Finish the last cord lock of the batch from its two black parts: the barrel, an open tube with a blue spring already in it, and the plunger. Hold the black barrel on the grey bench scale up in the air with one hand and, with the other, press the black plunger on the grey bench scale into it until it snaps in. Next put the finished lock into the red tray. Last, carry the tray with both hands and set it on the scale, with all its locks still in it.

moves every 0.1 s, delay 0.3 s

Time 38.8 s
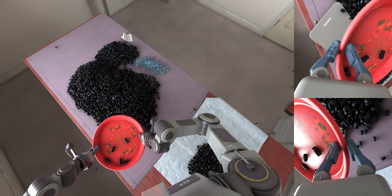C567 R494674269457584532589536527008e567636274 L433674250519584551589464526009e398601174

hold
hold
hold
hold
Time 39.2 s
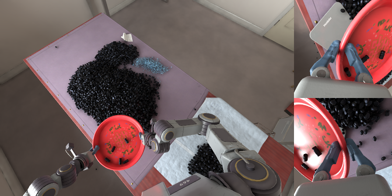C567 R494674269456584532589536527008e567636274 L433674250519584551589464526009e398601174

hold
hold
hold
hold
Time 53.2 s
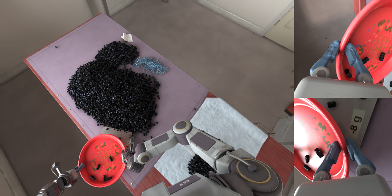C567 R467699245458587527590536524008e541637266 L406700227520587545588464530009e399601169

hold
hold
hold
hold
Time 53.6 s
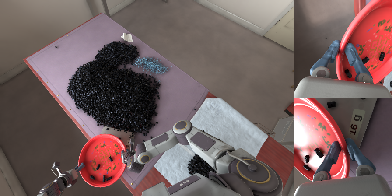C567 R467700245458587527590536524008e541637266 L406700227520587545589464530009e399601169

hold
hold
hold
hold
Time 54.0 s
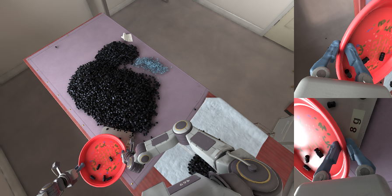C567 R467700245458587527590536524008e541637266 L406700227520587545589464530009e399601169

hold
hold
hold
hold
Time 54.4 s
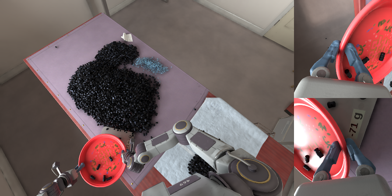C567 R467700245458587527590536524008e541637266 L406700227520587545589464530009e399601169

hold
hold
hold
hold
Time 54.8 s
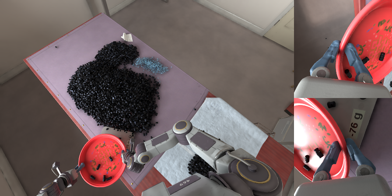C567 R467700245458587527590536524008e541637266 L406700227520587545589464530009e399601169

hold
hold
hold
hold
hold
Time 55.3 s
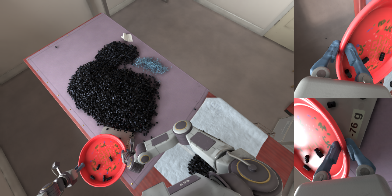C567 R467700245458587527590536524008e541637266 L406700227520587545589464530009e399601169

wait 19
R501505500499500497500 L499503499498499501500
R501509500498500496500 L499507499496498501500
R501513501497500496500 L499511499495498500500
R502515502497500496500 L500513500495499500500
R504513506 L501511505
R506510512499500497500 L504508512
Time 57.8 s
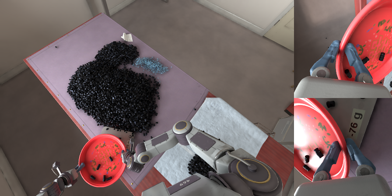C567 R467701245459588525590536524008e541638266 L406701227520588544588465531009e399602170

R508506519 L506504518
R510503524 L508502523
R511502525 L509501525
R510502524 L508500524
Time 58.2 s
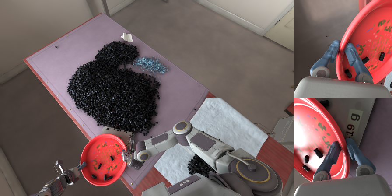C567 R468705247460589523591535523008e542638266 L407704229520589541588465532009e400605173

R508502519 L506501519
R505503513 L504501512
L502501506
R502502503
